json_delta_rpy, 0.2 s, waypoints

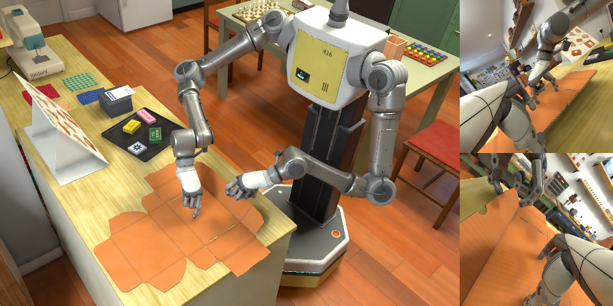R 677 -34 17, 15 -5 -99, 32 95 0, 54, tips 11 3 134, 13 99 135, 7 47 78, -11 44 69. L 558 73 64, 26 -28 -92, -85 40 -36, 31, tips 14 -16 123, 17 -80 124, 7 -47 80, -11 -43 72. Camera 1231 710 1096, -52 -53 -67, -74 68 4

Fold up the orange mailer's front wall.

{"right": {"position": {"x": -3.6, "y": -2.7, "z": -21.1}, "rotation": {"roll": 0.1, "pitch": 1.1, "yaw": 0.3}, "grip": 0.50, "thumb": {"thumb_x": 0.0, "thumb_y": 1.0, "thumb_z": 0.0}, "index": {"index_x": 3.1, "index_y": -0.9, "index_z": 0.7}, "middle": {"middle_x": 0.0, "middle_y": 0.0, "middle_z": 0.1}, "ring": {"ring_x": 0.0, "ring_y": 0.0, "ring_z": 1.0}}, "left": {"position": {"x": 27.1, "y": -0.3, "z": 5.2}, "rotation": {"roll": 4.4, "pitch": 8.7, "yaw": 0.3}, "grip": 0.14, "thumb": {"thumb_x": 2.0, "thumb_y": -10.0, "thumb_z": -2.0}, "index": {"index_x": 0.2, "index_y": -0.7, "index_z": -0.2}, "middle": {"middle_x": 0.0, "middle_y": -0.1, "middle_z": 0.2}, "ring": {"ring_x": 0.0, "ring_y": 0.0, "ring_z": 0.1}}}
